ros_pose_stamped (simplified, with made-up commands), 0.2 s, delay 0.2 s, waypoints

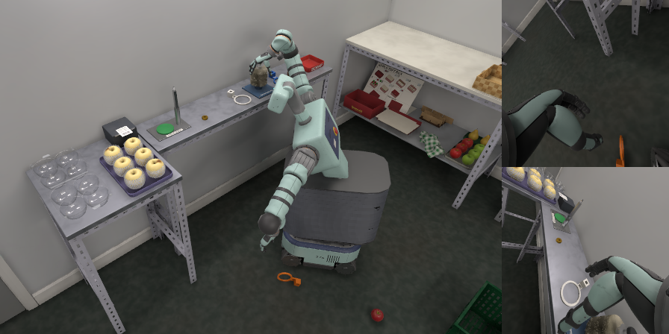R 429 -189 1059, -1 0 -100, 100 0 -1, 81, tips 13 -10 103, 18 89 104, 3 90 105. L 290 316 357, -23 -31 -92, -61 -69 38, 40, tips 13 -13 104, 18 -66 105, 4 -66 105. Base. Camera 207 1471 1947, 12 -73 -67, -99 -17 1
right_pose: {position: {x: 0.4286, y: -0.1892, z: 1.0589}, orientation: {x: -0.707, y: -0.707, z: 0.003, w: 0.002}}
right_gripper: {position: 0.0806}
right_thumb: {thumb_x: 0.0126, thumb_y: -0.0103, thumb_z: 0.1033}
right_index: {index_x: 0.0178, index_y: 0.0890, index_z: 0.1043}
right_middle: {middle_x: 0.0034, middle_y: 0.0896, middle_z: 0.1053}
left_pose: {position: {x: 0.2898, y: 0.3159, z: 0.3572}, orientation: {x: 0.918, y: -0.346, z: -0.056, w: 0.188}}
left_gripper: {position: 0.0396}
left_thumb: {thumb_x: 0.0127, thumb_y: -0.0134, thumb_z: 0.1042}
left_index: {index_x: 0.0180, index_y: -0.0657, index_z: 0.1050}
left_middle: {middle_x: 0.0037, middle_y: -0.0656, middle_z: 0.1050}
base: {forward: 0.0000, left: 0.0000, turn_left: 0.000}

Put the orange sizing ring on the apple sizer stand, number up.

right_pose: {position: {x: 0.4280, y: -0.1891, z: 1.0593}, orientation: {x: -0.707, y: -0.707, z: 0.001, w: 0.001}}
left_pose: {position: {x: 0.2572, y: 0.3122, z: 0.2936}, orientation: {x: 0.960, y: -0.206, z: -0.031, w: 0.187}}
left_gripper: {position: 0.0394}
left_thumb: {thumb_x: 0.0129, thumb_y: -0.0127, thumb_z: 0.1050}
left_index: {index_x: 0.0180, index_y: -0.0657, index_z: 0.1054}
left_middle: {middle_x: 0.0037, middle_y: -0.0661, middle_z: 0.1056}
base: {forward: -0.0001, left: 0.0000, turn_left: 0.001}
